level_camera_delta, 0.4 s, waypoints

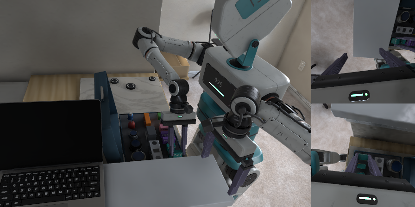R 163 769 702, 9 90 -42, -98 0 -19, 37. L 245 602 485, 0 100 0, -41 0 91, 128. Base. Camera 1749, 6 61 79, 100 -10 0

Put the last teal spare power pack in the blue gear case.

R500511501500500500490 L500500500 B500500500
